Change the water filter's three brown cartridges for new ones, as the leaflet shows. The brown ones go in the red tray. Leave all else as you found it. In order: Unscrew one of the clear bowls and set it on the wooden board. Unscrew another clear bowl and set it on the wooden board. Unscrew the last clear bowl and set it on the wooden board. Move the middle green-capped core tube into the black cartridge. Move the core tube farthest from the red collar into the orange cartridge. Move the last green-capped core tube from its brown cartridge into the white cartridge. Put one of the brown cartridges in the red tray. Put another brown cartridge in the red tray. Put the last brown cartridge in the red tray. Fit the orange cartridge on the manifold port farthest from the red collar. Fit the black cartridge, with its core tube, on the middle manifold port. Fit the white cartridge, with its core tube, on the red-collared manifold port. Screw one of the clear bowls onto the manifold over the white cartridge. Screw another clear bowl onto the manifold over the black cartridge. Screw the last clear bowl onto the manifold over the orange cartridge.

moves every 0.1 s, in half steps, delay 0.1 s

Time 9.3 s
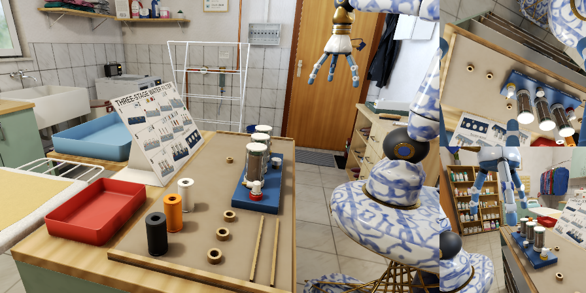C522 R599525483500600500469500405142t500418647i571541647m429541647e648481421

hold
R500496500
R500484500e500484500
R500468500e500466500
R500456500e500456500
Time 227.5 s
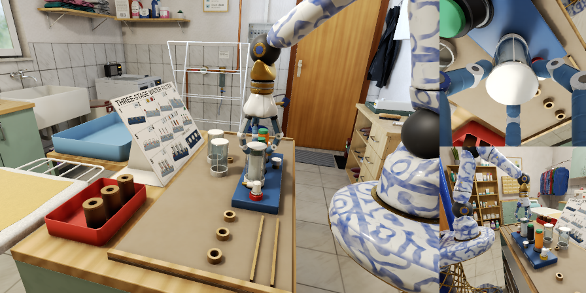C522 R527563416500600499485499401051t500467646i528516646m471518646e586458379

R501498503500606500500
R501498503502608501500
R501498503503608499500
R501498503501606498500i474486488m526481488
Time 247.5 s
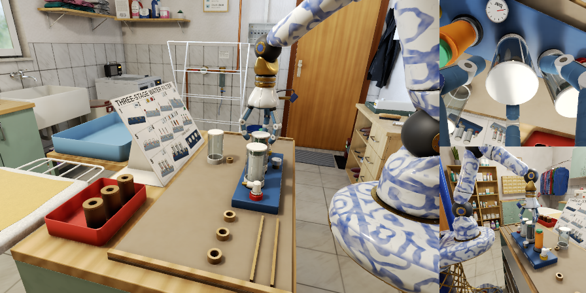C522 R532562437501600500477500403068t500458647i536521647m464521647e584460389

R500500500499392502500
R500500500499400502500
R500500500500438500500
R500498500500478500500
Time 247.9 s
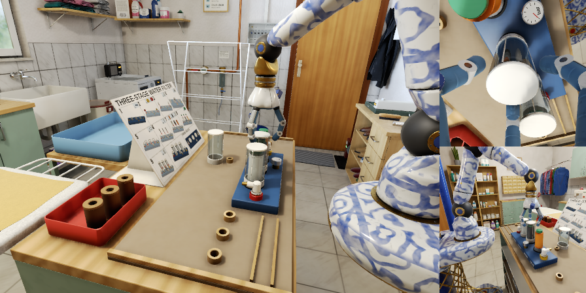C522 R532562437500600500543500410068t500458647i536521647m464521647e585460391

hold
hold
Rt500503500i497499500m503498500
Rt500509500i493496500m508496500
Rt500503500i498499500m502499500
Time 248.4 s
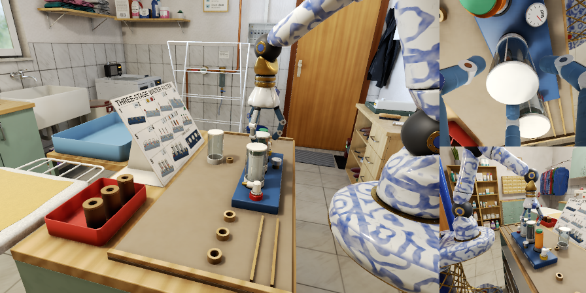C522 R532562437500600500544500410065t500459647i535520647m465520647e585460391

Rt500507498i491495498m509495497
Rt500515495i481489493m519489493
Rt500523492i472484488m528484487
R500500500500508500500t500522492m527484487
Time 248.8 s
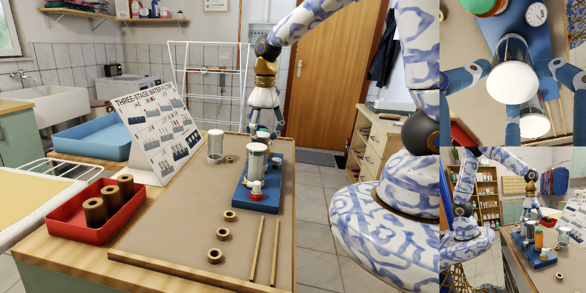C522 R532562437500600500544500410052t500466646i529517646m471517646e585460391

R500500500500544500500m527484488
R500500500500584500500
R500500500500604500500m526483488
R502500501501608498500
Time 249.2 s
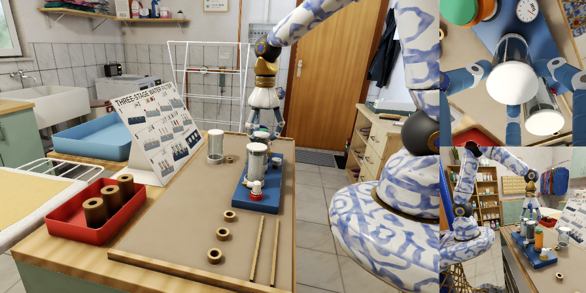C522 R532562437500600500503500400051t500466646i529516646m471518646e585460390

R500500500501606498500
R500500500500606500500e490500485
R502500501502608501500
R500500500501608498500
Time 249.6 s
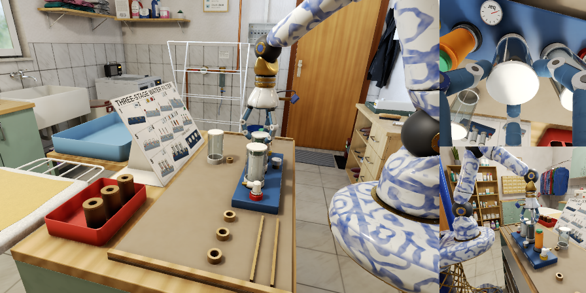C522 R532562437500600500430499429051t500466646i529516646m471518646e583460388

R502500501501606498500
R502500501501606498500
R502500501500608500500i474487489m525482488
R502500501500608500500
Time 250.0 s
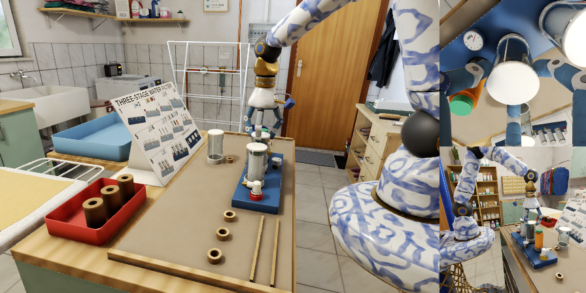C522 R532562437500600500400500501051t500466646i529516646m471518646e581460386

R502498501501606498500
R502500501501606498500
R502500501501608498500e485504482
R503498499500608500500
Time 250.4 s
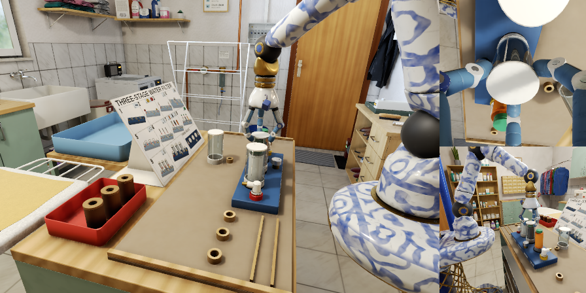C522 R532562437500600500431500573051t500466646i529516646m472518646e578461383

R503498499500608500500
R503500499501606498500m525481488
R503498499501606498500e477510476
R503498499501608498500m524481488
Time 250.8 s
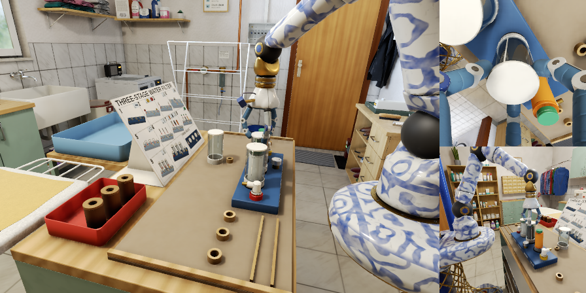C522 R532562437500600500505500600051t500466646i529516646m472518646e575463379

R503498499500608500500i473488488
R503498499500608500500
R503500499501606498500
R503498499501606498500
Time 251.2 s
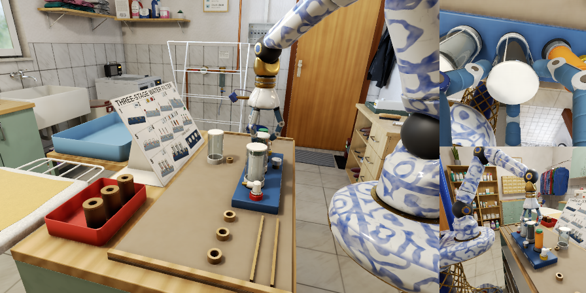C522 R532563437500600500576500565051t500466646i529516646m471517646e570466374

R503498499500606500500e466524467
R503498499500608500500
R501498498500608500500
R501498498500608500500
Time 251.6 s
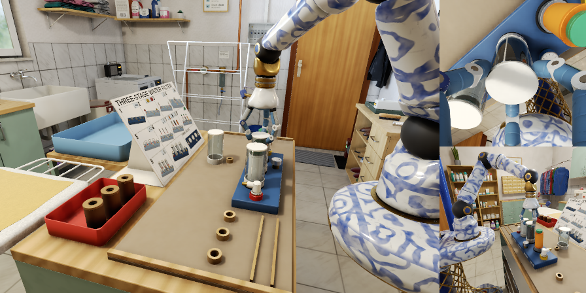C522 R532563437500600500600500491051t500466646i528516646m471517646e562471367

R501498498501606498500
R501500498501606498500
R501500498502606501500
R501498498502600501500e457550474
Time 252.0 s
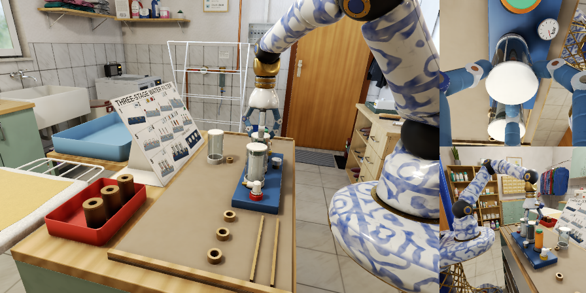C522 R532563437500600500562500422051t500466646i528516646m470516646e554479361

R500498500500562500500
R500498500500522500500i476487489m526483487
hold
hold
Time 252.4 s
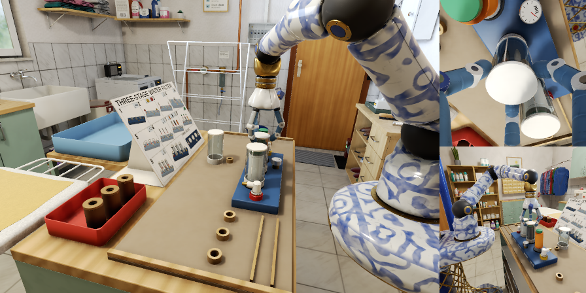C522 R532563437499600500529500404051t500466646i528516646m470516646e550484359

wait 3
R500496500
hold
hold
Rt500511497i487493496m514491495
Rt500499500i499500500m501500500
Ri501500500m499500500
Rt500499500i501501500m499500500
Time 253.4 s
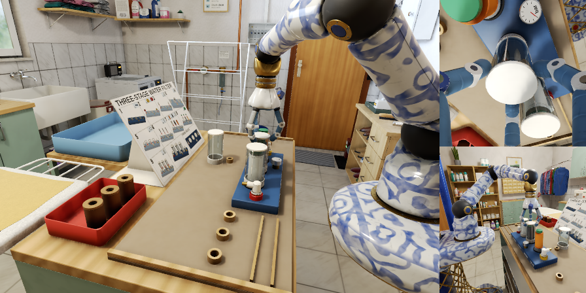C522 R532563437500600500529500404055t500464646i529517646m468517647e550484359

Rt500499500i501501500m499501500
Rt500498500i502501500m498501500
Rt500494500i506503500m495503500
Rt500495500m496503500
Rt500497500
hold
